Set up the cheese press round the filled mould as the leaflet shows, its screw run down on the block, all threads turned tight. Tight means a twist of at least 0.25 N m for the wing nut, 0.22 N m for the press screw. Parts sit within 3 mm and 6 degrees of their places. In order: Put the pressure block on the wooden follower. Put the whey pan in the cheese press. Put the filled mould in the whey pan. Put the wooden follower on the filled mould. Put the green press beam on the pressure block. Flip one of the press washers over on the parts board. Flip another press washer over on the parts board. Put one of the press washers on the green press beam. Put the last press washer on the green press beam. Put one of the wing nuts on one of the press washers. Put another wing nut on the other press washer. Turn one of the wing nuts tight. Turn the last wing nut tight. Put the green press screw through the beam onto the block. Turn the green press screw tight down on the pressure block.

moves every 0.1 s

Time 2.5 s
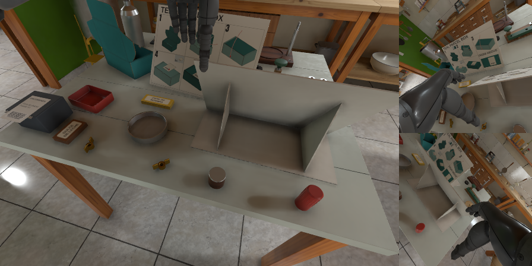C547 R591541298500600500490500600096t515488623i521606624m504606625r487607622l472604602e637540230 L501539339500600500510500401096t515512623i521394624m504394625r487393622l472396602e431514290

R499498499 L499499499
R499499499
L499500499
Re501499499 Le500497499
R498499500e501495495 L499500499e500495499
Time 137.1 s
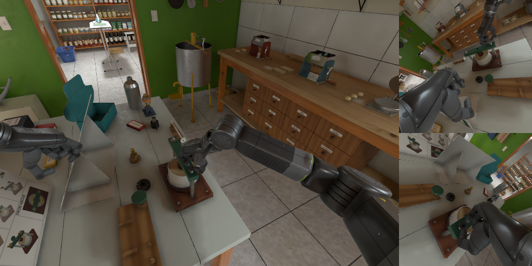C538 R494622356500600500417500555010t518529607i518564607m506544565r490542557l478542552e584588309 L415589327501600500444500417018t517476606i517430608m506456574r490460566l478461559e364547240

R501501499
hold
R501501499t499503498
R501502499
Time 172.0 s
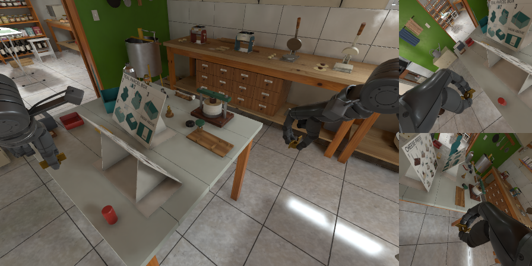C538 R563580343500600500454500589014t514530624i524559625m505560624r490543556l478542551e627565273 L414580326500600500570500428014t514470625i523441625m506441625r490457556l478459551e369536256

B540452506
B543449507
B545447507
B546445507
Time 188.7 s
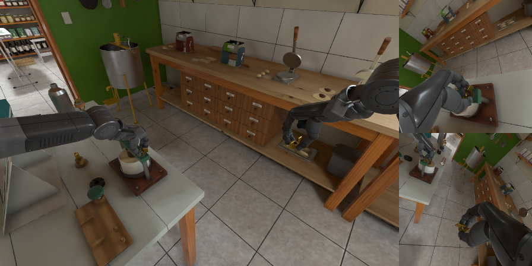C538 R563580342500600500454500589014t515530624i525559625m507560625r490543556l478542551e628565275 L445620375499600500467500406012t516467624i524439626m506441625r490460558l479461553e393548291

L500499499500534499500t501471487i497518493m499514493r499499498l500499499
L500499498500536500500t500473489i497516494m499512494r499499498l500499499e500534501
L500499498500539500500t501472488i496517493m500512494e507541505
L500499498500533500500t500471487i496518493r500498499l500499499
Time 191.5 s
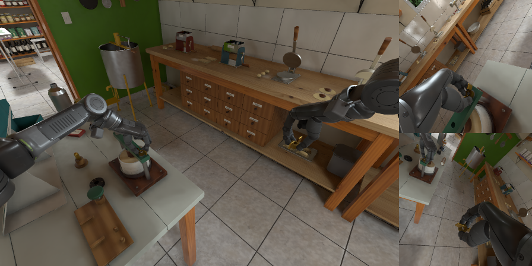C538 R563580342500600500454500589014t515531624i524559626m506560625r490543556l478542551e629565274 L445620376501600501405501469010t515466624i523438626m506444625r490457556l478458551e402566296

hold
L500499499500500500500
hold
hold
hold
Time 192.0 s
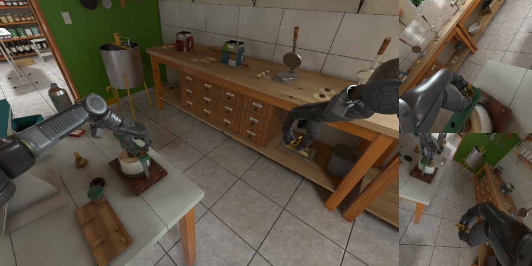C538 R563580342500600500454500589014t515531624i524559626m506560625r490543556l478542551e629565275 L445620376502600501405502469010t515466624i523438626m506444624r490457556l478458551e402566297

L500499499500500500500
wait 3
Lt498474489i497520492m500507497
Lt497487496i499510497m500503499
Lt499500500i500499500m500499500
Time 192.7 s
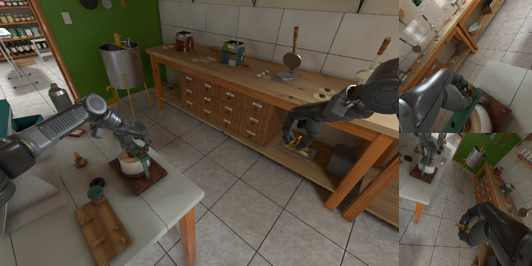C538 R563580342500600500454500589014t515531624i524559626m506560625r490543556l478542551e628565275 L445620376502600501405502468011t515467624i523438626m506444625r490457556l478458551e402566297

Lt500501500
Lt499501500i500498500m500498500
Lt499501500i500498500m500498500
Lt499502500i500497500m500496500
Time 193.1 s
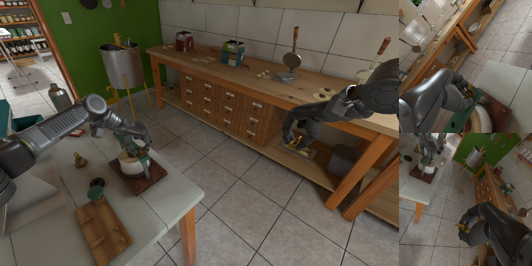C538 R563580342500600500454500589014t515531624i524559626m506560625r490543556l478542551e628565275 L445620376501600501405502468016t516469625i524435626m506443625r490457556l478458551e402566297

Lt499508499i500492499m500487500r500501502l500501501
Lt499509499i500494499m500486500r500502506l501502505
Lt499506499i500498499m500491500r500501504l500501504
Lt500501500i500501500m500498500r500503504l500501503
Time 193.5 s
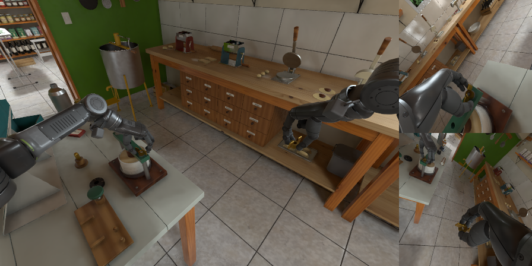C538 R563580342500600500454500589014t515531624i524559626m506560625r490543556l478542551e628565275 L445620376501600501405502469034t515477624i524429625m506429625r490459560l478460555e402566297

Lr500502504l500500502
hold
Lt500499500l501500502
Lr500500502
Lr500499501l500500502
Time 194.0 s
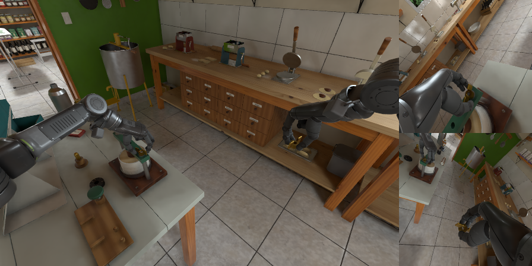C538 R563580342500600500454500589014t515531624i524559626m506560625r490543556l478542551e628565275 L445620376501600501405502469031t515476624i523430625m506430625r490461565l479460557e402566297

Lr500499501l500500502
Lr500499501
L498499498500501501500
hold
L499498499501501501500
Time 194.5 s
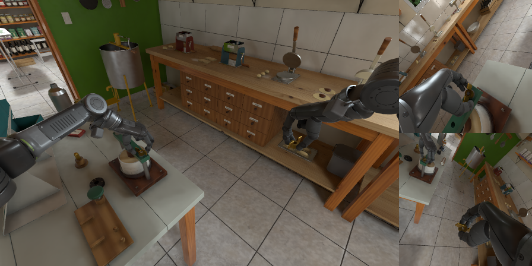C538 R563580342500600500454500589014t515531624i524559626m506560625r490543556l478542551e628565275 L445620376501600501405501469031t515476624i523430625m506430625r490460566l478460559e402566297

hold
hold
hold
L499491498499500500500
Rt500511497i499495498 L499482498
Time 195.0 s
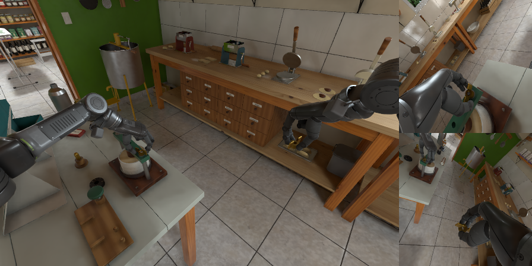C538 R563580342500600500454500589014t515531624i524559626m506560625r490543556l478542551e628565275 L445619376500600501405500470031t515476624i523430625m506430625r490460566l478460559e402566297

L500473498499500500500
L500469498
L499458498
L499448499e501474501
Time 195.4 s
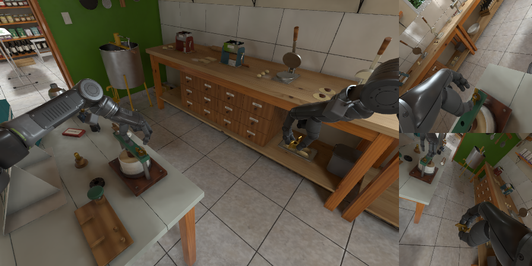C538 R563580342500600500454500589014t515531624i524559625m506560625r490543556l478542551e628565275 L445606376500600500405500470031t515476624i523430625m506430625r490460566l478460559e401560297

L499444499e504472503
L500446499e506473503
L500457498e507479504
L499471498e505486502
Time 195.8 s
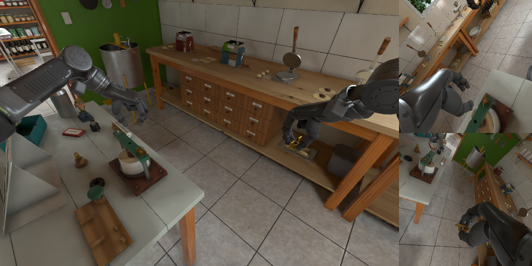C538 R563580342500600500454500589014t515531624i524559625m506560625r490543556l478542551e628565275 L445586376500600500405500470031t515476624i523430625m506430625r490460566l478460559e403549298

L498485499e504492502
hold
hold
hold
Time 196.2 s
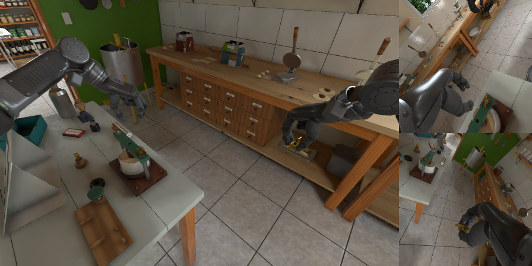C538 R563581342500600500454500589014t515531624i524559625m506560625r490543556l478542551e628565275 L445583376500600500405500470031t515476624i523430625m506430625r490460566l478460559e403548298

L500498498
hold
hold
B501500503
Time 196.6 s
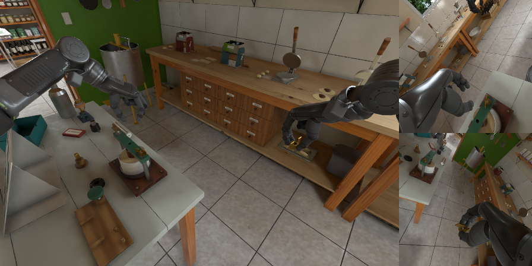C538 R563581342500600500454500589014t515531624i524559625m506560625r490543556l478542551e628565275 L445582376500600500405500470031t515476624i523430625m506430625r490460566l478460559e403548298

B504501511
B510503523
B515505536
B520507548
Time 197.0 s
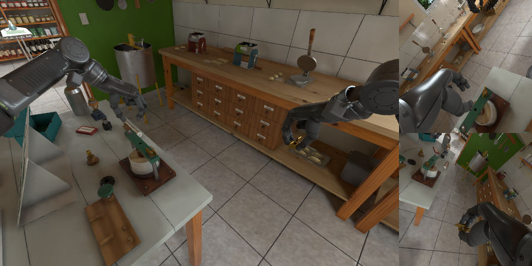C538 R563581343500600500454500589014t515531624i524558625m506560625r490543556l478542551e629565273 L444582376500600500405500470031t515476624i523430625m506430625r490460566l478460559e404548300

B524509558
B528510567
B530511574
B531512578
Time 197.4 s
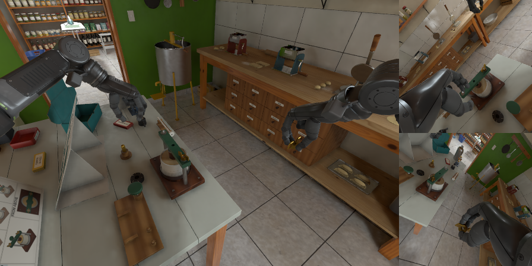C538 R563581343500600500454500589014t515531624i524559625m506560625r490543556l478542551e630565269 L444583376500600500405500470031t515476624i523430625m506430625r490460566l478460559e406548299

B533513582
L498499498 B533513582
B532512580
B531512576
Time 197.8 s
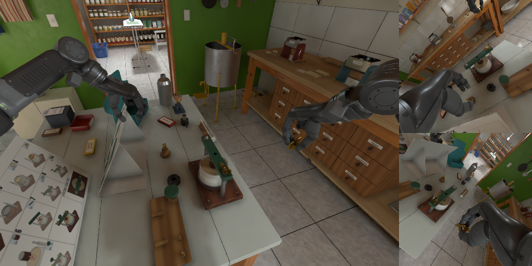C538 R563581342500600500454500589014t515531624i524559625m506560625r490543556l478542551e630565269 L445583375500600500405500470031t515476624i523430625m506430625r490460566l478460559e406548298

B529510570
B526509563
B522508554
B517506543
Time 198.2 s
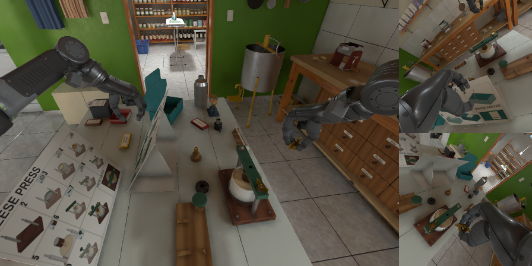C538 R563581342500600500454500589014t515531624i524559625m506560625r490543556l478542551e630565271 L445583375500600500405500470031t515476624i523430625m506430625r490460566l478460559e404548298

B513504531
B508502519
hold
hold
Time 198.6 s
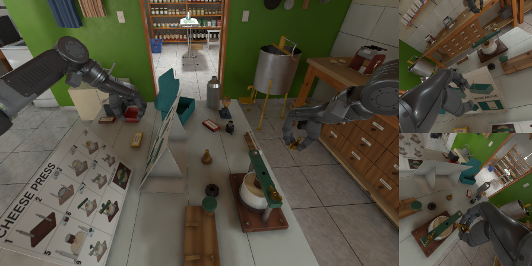C538 R563581342500600500454500589014t515531624i524559625m506560625r490543556l478542551e629565274 L445583375500600500405500470031t515476624i523430625m506430625r490460566l478460559e403548297

hold
hold
hold
hold
